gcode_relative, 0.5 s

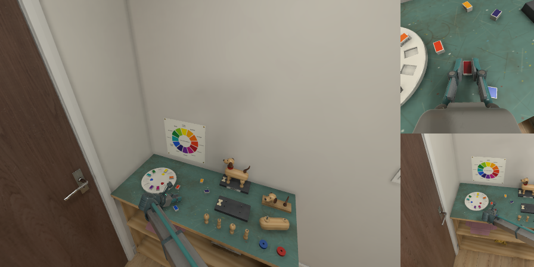R 640 612 24, 77 -29 -57, -35 -94 0, 19. Base. Camera 38 205 894, 79 34 -51, 39 -92 0

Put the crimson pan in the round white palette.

G91 G1 X0.2 Y2.3 Z24.3 A1.7 B-1.0 C2.5 S15.4
